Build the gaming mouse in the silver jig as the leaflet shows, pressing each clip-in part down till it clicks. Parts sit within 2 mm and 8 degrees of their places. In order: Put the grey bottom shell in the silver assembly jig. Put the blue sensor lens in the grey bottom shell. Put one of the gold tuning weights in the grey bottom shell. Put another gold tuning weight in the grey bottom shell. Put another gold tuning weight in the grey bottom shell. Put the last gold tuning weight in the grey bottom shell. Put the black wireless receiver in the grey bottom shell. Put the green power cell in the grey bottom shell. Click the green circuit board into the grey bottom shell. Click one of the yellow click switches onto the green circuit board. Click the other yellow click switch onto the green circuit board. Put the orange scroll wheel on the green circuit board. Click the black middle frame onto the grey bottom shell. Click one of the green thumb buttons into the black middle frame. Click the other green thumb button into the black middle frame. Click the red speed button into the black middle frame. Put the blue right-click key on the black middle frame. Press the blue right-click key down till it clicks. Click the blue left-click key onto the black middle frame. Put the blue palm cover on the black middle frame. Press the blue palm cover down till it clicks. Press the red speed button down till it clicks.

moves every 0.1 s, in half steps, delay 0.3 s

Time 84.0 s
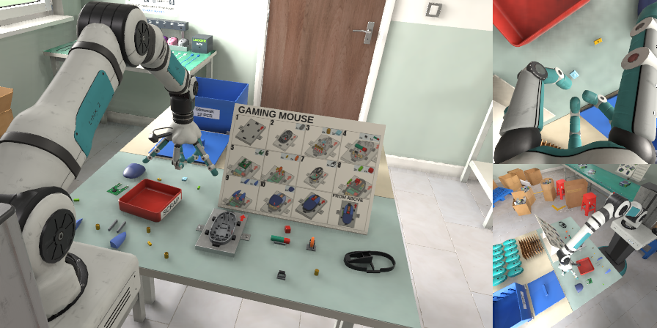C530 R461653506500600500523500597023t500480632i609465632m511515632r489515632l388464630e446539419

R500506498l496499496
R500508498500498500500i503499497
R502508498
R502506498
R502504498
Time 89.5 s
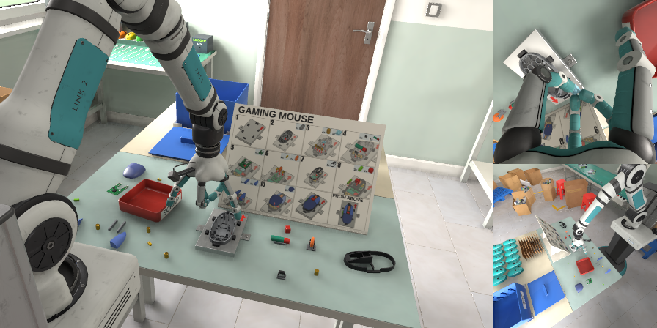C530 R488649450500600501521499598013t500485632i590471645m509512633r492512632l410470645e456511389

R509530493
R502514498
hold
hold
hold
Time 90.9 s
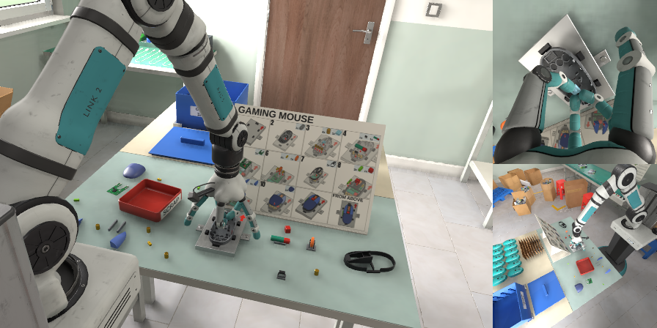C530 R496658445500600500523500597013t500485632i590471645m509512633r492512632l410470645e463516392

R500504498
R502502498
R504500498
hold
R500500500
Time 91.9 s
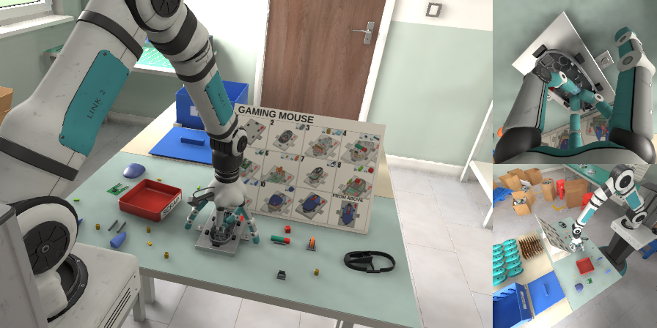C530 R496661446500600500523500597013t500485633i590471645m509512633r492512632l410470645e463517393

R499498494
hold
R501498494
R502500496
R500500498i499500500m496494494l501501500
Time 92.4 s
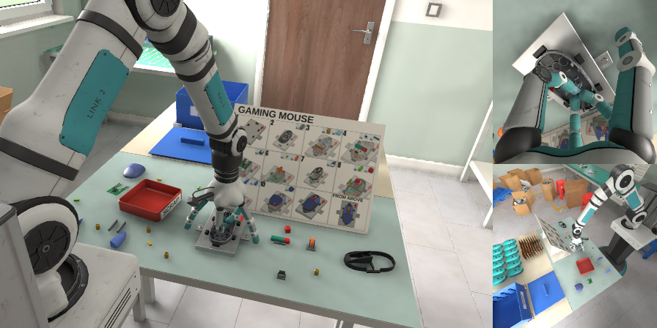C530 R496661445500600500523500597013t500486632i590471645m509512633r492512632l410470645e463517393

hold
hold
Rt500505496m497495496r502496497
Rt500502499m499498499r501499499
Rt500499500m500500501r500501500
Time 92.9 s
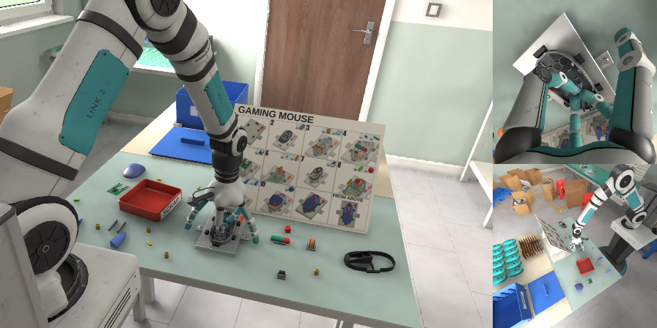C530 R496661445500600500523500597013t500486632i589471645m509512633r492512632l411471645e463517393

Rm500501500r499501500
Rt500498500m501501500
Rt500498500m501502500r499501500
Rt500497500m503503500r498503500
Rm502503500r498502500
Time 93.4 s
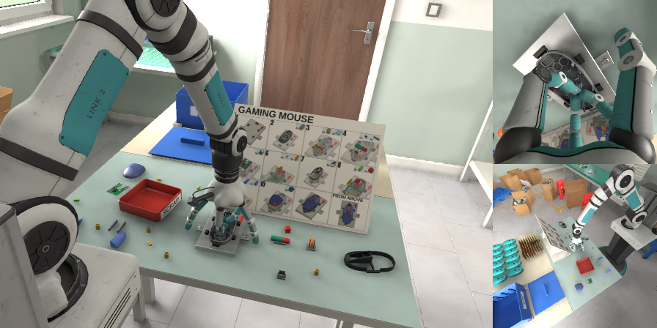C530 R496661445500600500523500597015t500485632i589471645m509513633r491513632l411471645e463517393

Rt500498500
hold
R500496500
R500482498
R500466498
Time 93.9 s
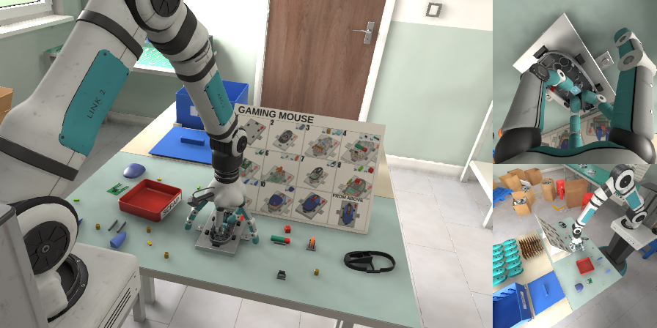C530 R496661445500600500523500597022t500482632i589471645m512516633r489515632l411471645e463517393

R500462498
R500466498i502500499l498499499
R500480498i512496493m500499500l489496494
Ri516495491l487495492
Ri514495491l484495490
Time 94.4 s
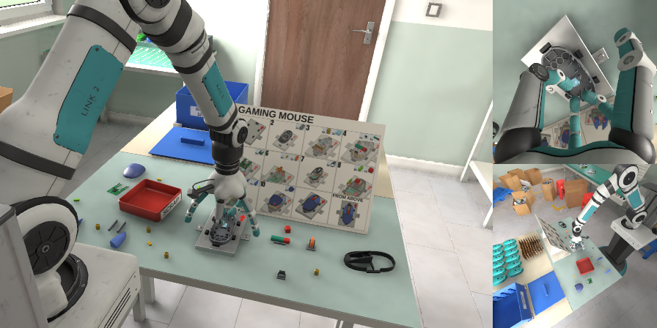C530 R496654445500600500523500597022t500481632i589471645m512516633r489515632l411471645e461513389

Ri510496493l486496490
Ri509497493l489497492
hold
Ri504499496l497499497
hold
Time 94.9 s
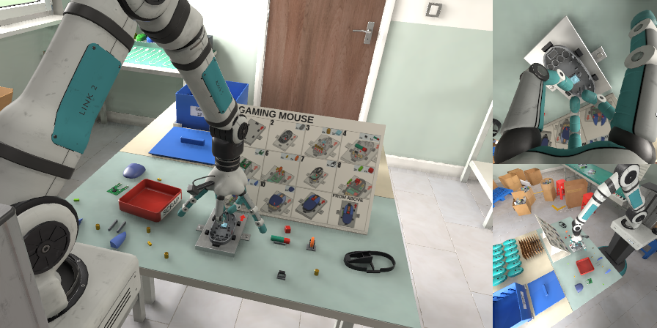C530 R496653445500600500523500597021t500481632i608465633m512515633r489515632l391465632e461513389

R496498498502498500500t500501500m498499500r501499500
R480490496502492500500m499499500r500499500
R459484494500480500500t500503498i503499497m498498498r502498498l501500501
R439486493500458500500t500502500i504498496m498498500r501498500l499500500
R425492491500438500500t500501499m499498499r501499499l500500501
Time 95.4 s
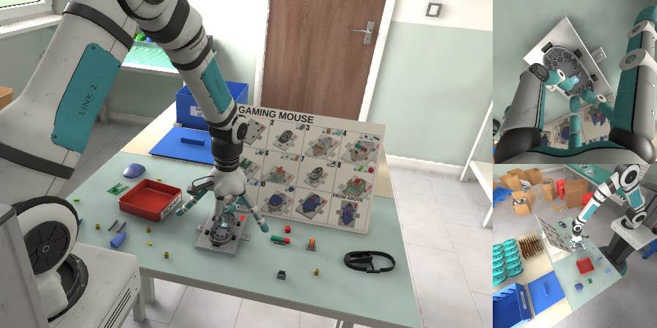C530 R494652445500600501521499598020t500482632i608465633m511515633r489515632l388464629e459512388

R425496491500428502500t500500501m500500501r500500501l499500499
R429498490500426502500m500499500
R433498492500426500500t500503499i502500498m498498499r502498499l501500501
R437498492500426500500t500501500i503499497m499500500r500499500l498499498
R435500492500428500500t500502499i502500498m498498499r502498499l498499498
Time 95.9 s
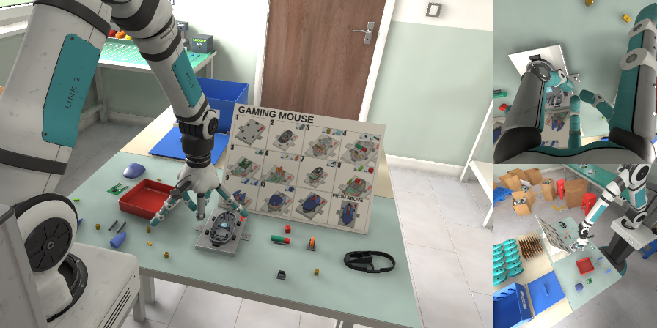C530 R475650443500600501464499593017t500484632i609464632m509513632r490513632l389464631e450507386

R433502492500428500500t500499501i504499496m501501501r500500501l497499497
R429504490500430502500
R431512490500436502500i504499496m501501501
R451522492500456500500
R474528496500478500500
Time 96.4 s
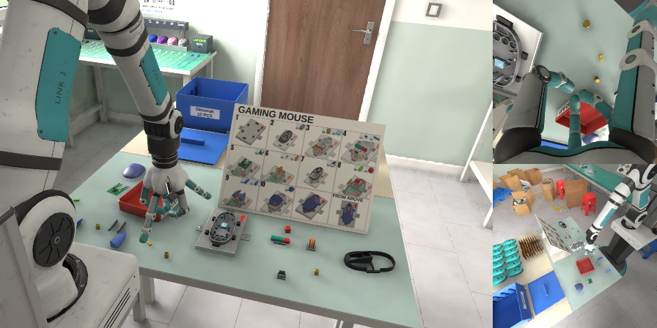C530 R456651441500600500412500548014t500485632i608465633m509512632r491512632l389464631e442505384

R490518497500492502500
hold
hold
hold
hold
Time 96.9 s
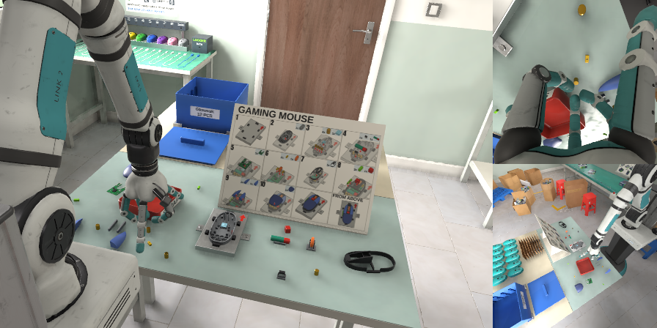C530 R448656440500600500404500527014t500485632i608465633m509512633r491512633l389464631e440507388

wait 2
R496518500
R492538503
R496538502
R500526500
R502512496
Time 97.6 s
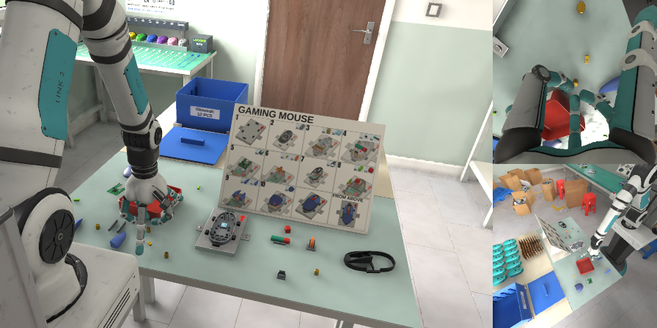C530 R447661441500600500404500527015t500485632i608465633m509512633r491512633l389464631e440509392

hold
hold
hold
Rt500501500m499498500r501499500l498499498
Rt500505500m497496500r503496500
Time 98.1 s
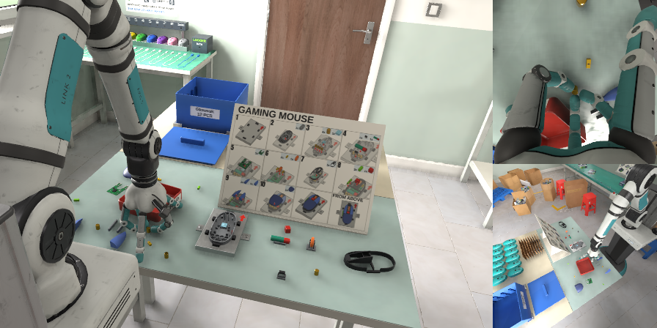C530 R447664441500600500404500527014t500485632i608465633m509512633r491512633l389464631e440511395

Rm497496500
Rt500505500m497496500r503496500
Rt500499500m500499499
Rt500504496i503499497m497496496r503496496l501500501
Rt500509492i500500499m494493492r505493492l504501504
Rt500513489i497501502m492490490r507490489l507502506
Rt500512491i496501504m493491492r506491491l507503506
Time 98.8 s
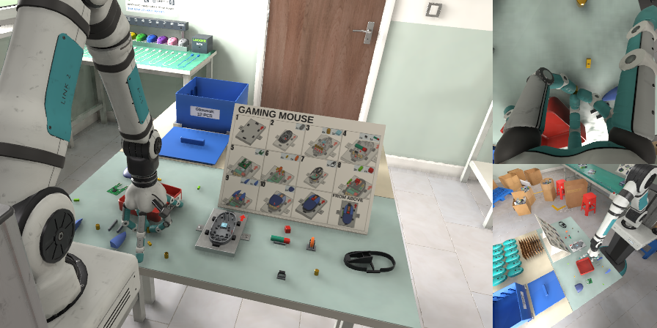C530 R447664441500600500404500527007t500488633i608465633m507509633r494509634l387463629e440511394

Ri496501503l506502505
Rl506502505
Ri497501502l506502505
Ri496501502r507491491l506502504
Ri496501502l503501502
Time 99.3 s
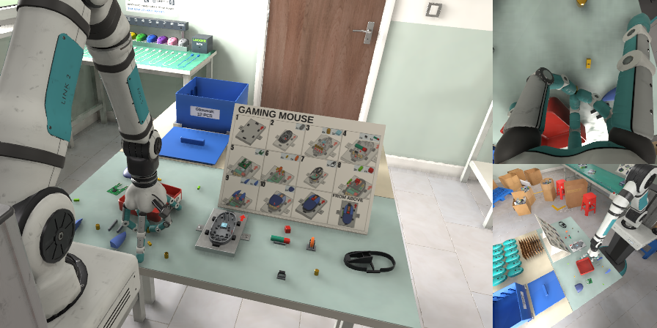C530 R447664441500600500404500527005t500490632i602467638m506508632r494508632l395466636e440511394

R500492498i496501502
R500486498i494502503l503501502
R502484498i494502503
R504482500500498500500i494502503
R516468497500492500500
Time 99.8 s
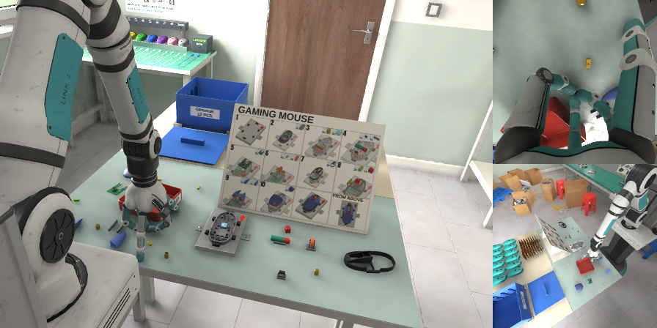C530 R447663441500600500404500527005t500490632i597468641m506508632r494508632l401468640e440510393

R532454493500484500500i497501502
R565460488500464500500
R599476483500446500500
R613488482500436500500
R611496482500434500500
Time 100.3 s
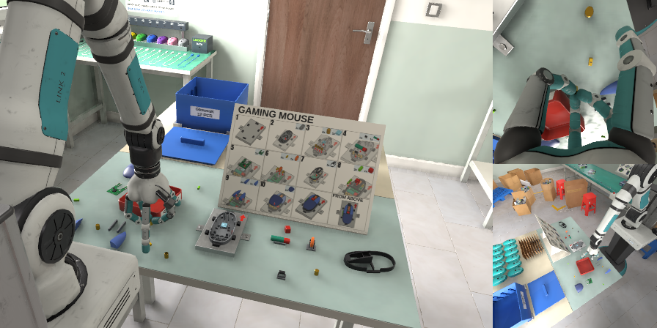C530 R452655440500600500401500517005t500490632i590471645m506508632r494508632l404469642e442506386

R601502481500442498500
R587504484500456498500
R563508486500472498500
R541512490500486498500
R520510496
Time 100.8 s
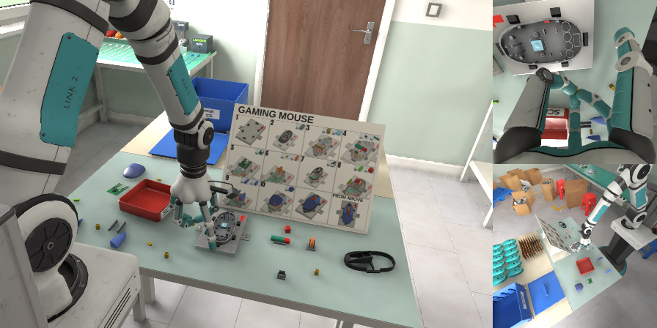C530 R481653436499600500408499462005t500490632i589471645m506508632r494508632l404469642e455508384

R506502497
hold
hold
hold
hold
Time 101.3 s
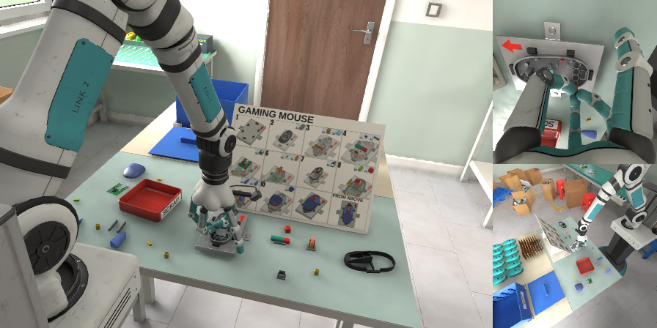C530 R489655435500600500412500453005t500490632i589471645m506508632r494508632l404469642e458509385

hold
hold
hold
R500500500
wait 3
R498504498
R498510498500498500500
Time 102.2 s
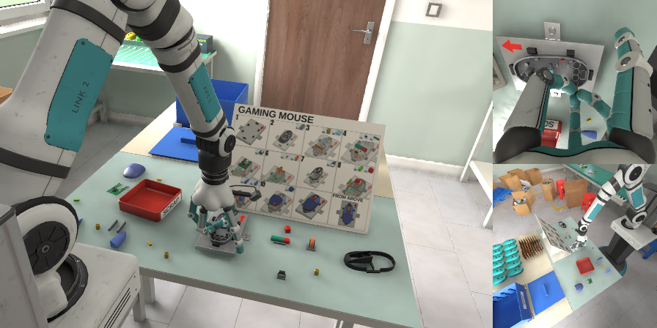C530 R489656435500600500412500453005t500490632i589471645m506508632r494508632l404469642e458509385

R500512498
R502510500
R500506498
R500504498
R500506498
hold
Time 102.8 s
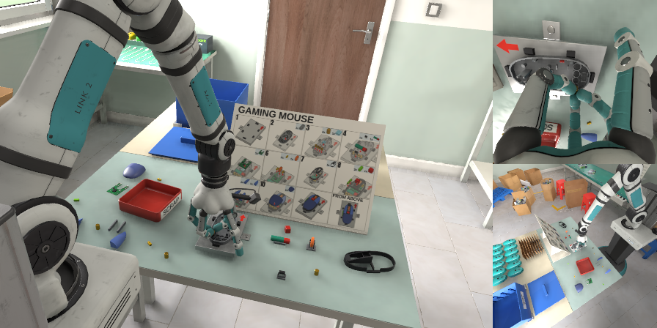C530 R489659435500600500412500452005t500490632i589471645m506508632r494508632l404469642e459511387

R500502498
hold
hold
hold
Rt500506495m496496496r504495495
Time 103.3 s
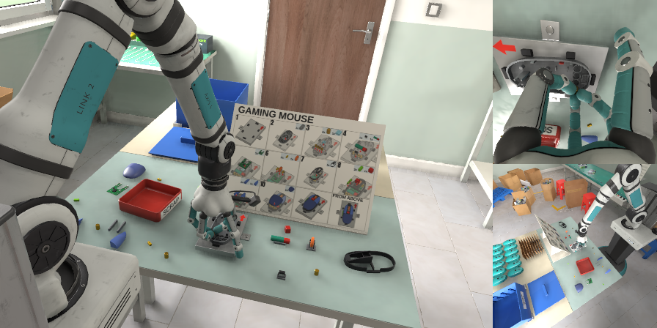C530 R489660435500600500412500452005t500490632i589471645m506508632r494508632l404469642e460512388

Rt500500499m500499500r500499500
Rt500499500m500501500r500501500
Rt500499500m501501500r499501500
Rt500499500
Rt500498500m501501499r499501499
Rt500495500m502503500r498503500
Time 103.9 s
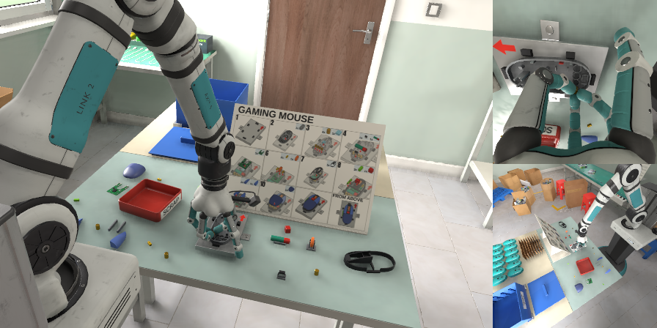C530 R489660435500600500412500452007t500489632i589471645m507509632r494509633l404469642e460511388

Rr498503500
Ri509497495r498503500l494498496
Rt500499501i513496492l491497494
R500490498i517495489m500501500
R500474498i513496491l494498495
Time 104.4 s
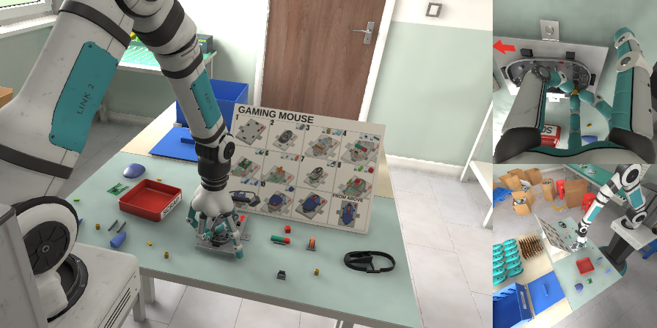C530 R489660435500600500412500452015t500484632i591470645m509512632r491512632l403468642e460512388

R500464498i511496491
R500464498i507498494l496499497
R500472498l495499496
Rl496499496
Rl493498493
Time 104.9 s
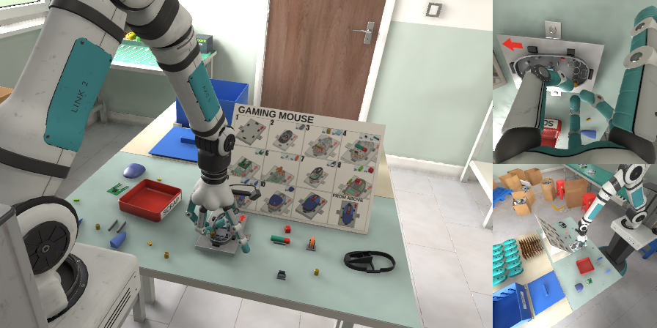C530 R489653435500600500412500452016t500484633i610464631m509513632r491513632l396466637e457508384

Rl493497493
Rl492497492
hold
Rl496499496
hold
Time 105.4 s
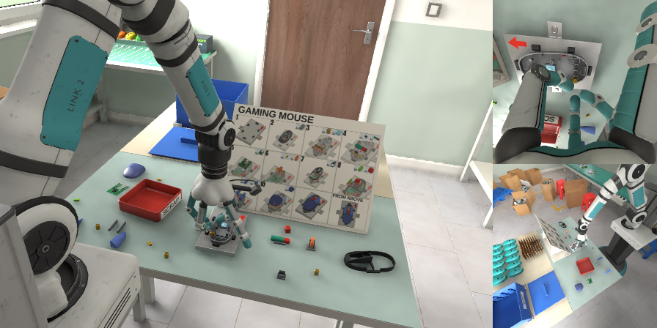C530 R489652435500600500412500452016t500484633i612464630m509513632r491513632l391464633e457508383

hold
R478490502500508500500t500497500m502503500r498502500
R452482504500518500500
R422484505500538500500t500498500
R400492505500560500500
R396498507500570500500i501499499
R402500507500572502500
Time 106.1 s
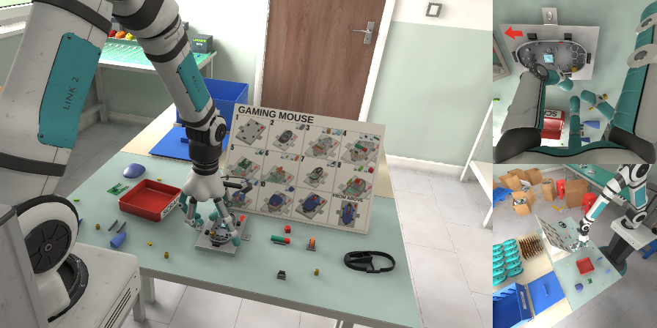C530 R479650436500600500406500467021t500481633i612464630m511515632r489515632l391465633e451505381

R410498506500574502500
R414498506502574502500
R414498506502574502500
R414498506500574502500
R410500506500572502500
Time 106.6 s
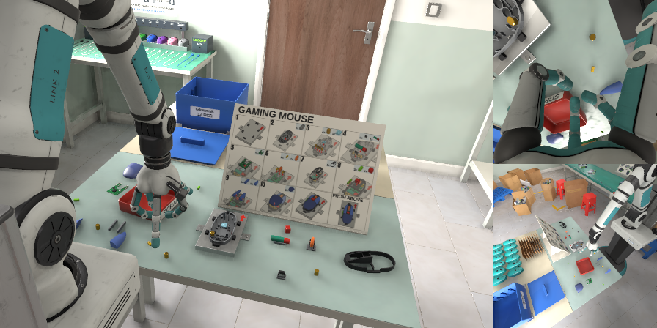C530 R452649438500600500406500535022t500481633i613463629m511516632r489515632l391465633e440503381

R406500507500572502500
R406504507500568502500
R410512506500562502500
R432522504500546502500
R462534501500526502500
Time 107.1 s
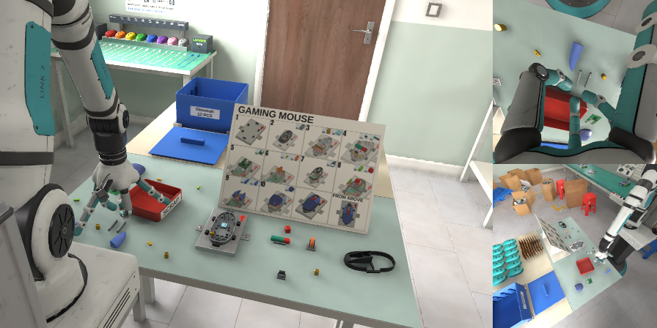C530 R426650440501600500450500587022t500481633i613463629m511516632r489515632l391465633e429503382

R486528499500510502500
hold
R502500498
hold
hold
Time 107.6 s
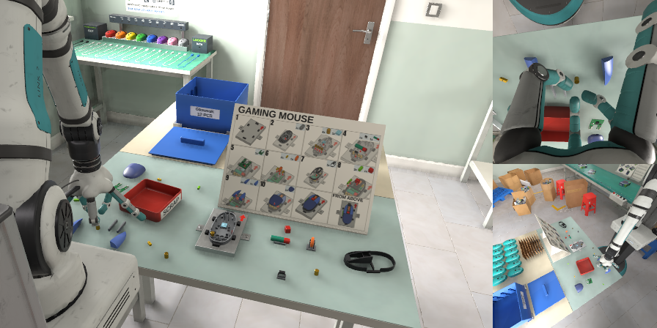C530 R415656441500600500472500596022t500481633i613463629m511516632r489515632l391465633e424507388

hold
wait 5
R498516502500484500500
R496534504500472500500
R498536502500478500500
R500526498
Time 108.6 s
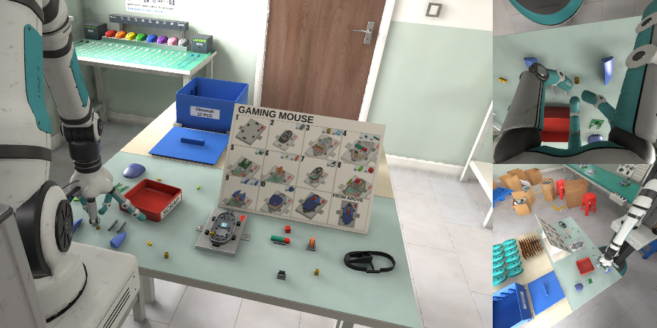C530 R415658441500600500467500594022t500481633i613463629m511516632r489515632l391465633e424508390

R502514498502498502500
hold
hold
hold
Rt500504500m498497500r502498500
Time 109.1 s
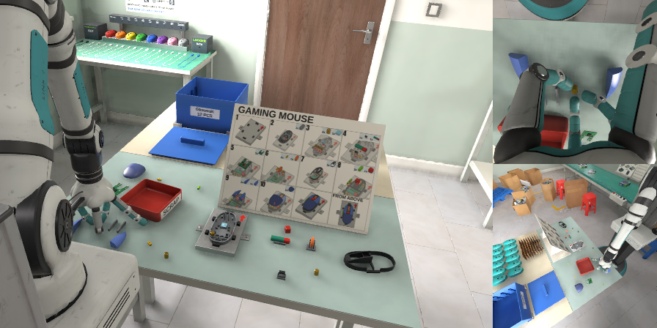C530 R415664442500600500458499591022t500481633i613463629m511516632r489515632l391465633e423511395

Rt500505500m497496500r503496500
Rt500505500
Rt500505500m497496500r503496500
Rt500505500m497496500r503496500
Rt500505500m497496500r503496500
Rm499498500r503496500
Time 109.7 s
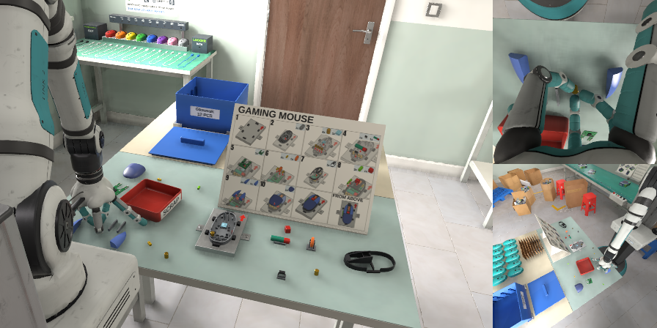C530 R415664442500600500458499591012t500487633i613463629m508512632r492512633l391465633e423511395

Rt500502498m499498498r501498498
Rt500507493i497501503m496494494r504495494l499499499
Rt500512490i494502506m493491491r506492491l502500501
R500498498t500509493m495493494r505493494l505501504
Ri493502506l505502504
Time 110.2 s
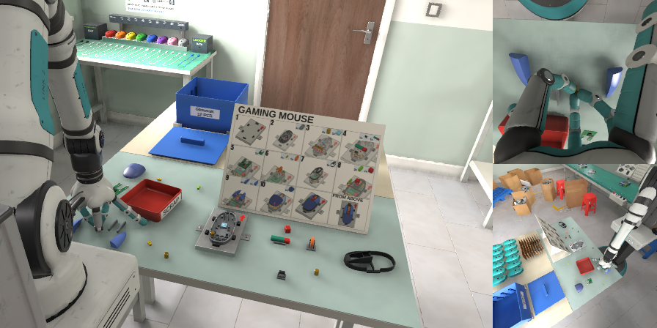C530 R415664442500600500458499591006t500490633i613463629m507510633r493509633l391465633e423511395

Ri494502505l504502503
Ri494502505r505494494
Ri495502504l501500500
R502494498
R502488498
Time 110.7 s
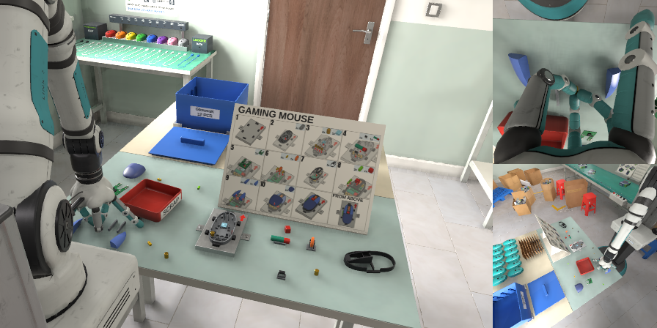C530 R415664442500600500458499591005t500491632i604466637m507509632r493508632l401468641e423511395

R502486498
R502486498
R510474497500502500500
R528454495500508500500
R560452493500520500500
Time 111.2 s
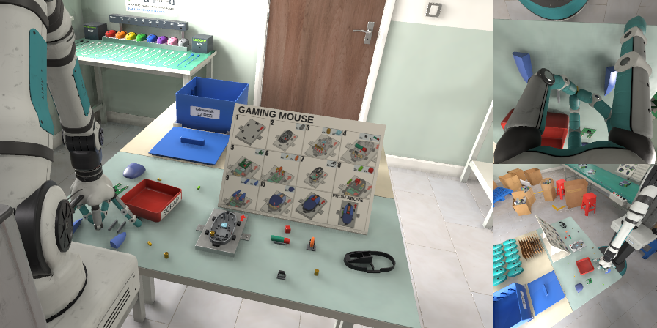C530 R415662442500600500458499591005t500491632i600467640m507509632r494508632l405469643e424510393

R597470487500532500500
R621486485500542500500t500509493i499500500m494492494r506494494
R627494484500548498500
R627498484500552498500t500510492m493492493r507493493
R627500484500554498500t500511490i496501502m493491491r507492492
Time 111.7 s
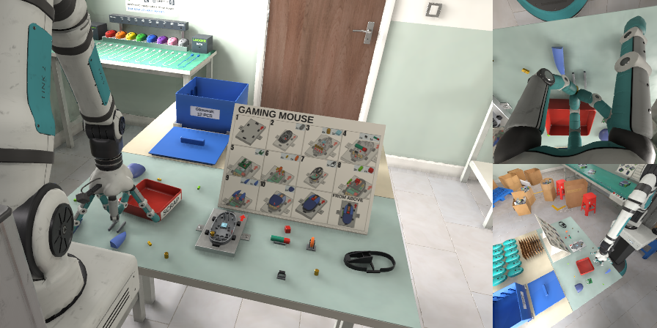C530 R435653440499600501480499598005t500491632i600467640m507509632r494508632l405469643e434504384

R627500484498552498500t500512489i494502503m492490490r507491491
R627498484500550498500t500512490i494502504
R623500485500546498500i495502503
R613502486500538498500
R589506490500526498500
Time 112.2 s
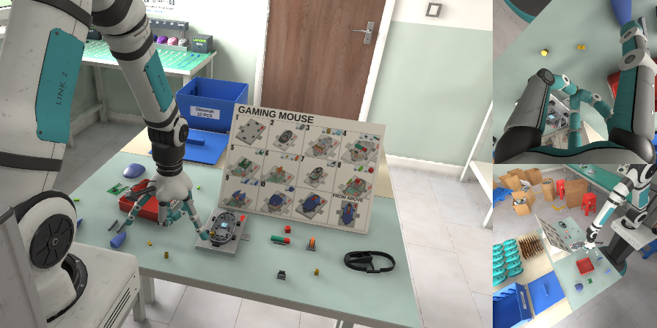C530 R470653436499600500529500596005t500491632i594469643m507509632r494509632l405469643e449506383

R564512492500514498500
R538512495500506498500
hold
R502500498
hold
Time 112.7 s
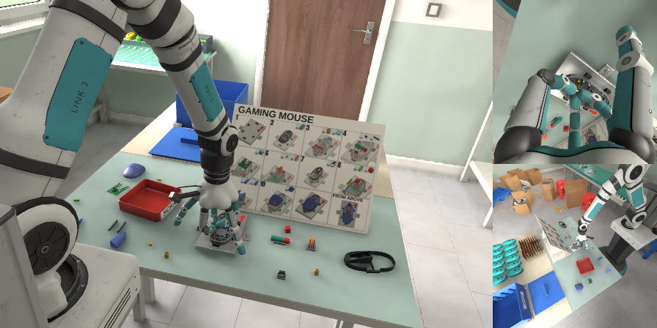C530 R492655434500600500549500587005t500491632i591470644m507509632r494509632l405469643e459509384

hold
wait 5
R498500500
hold
hold
hold
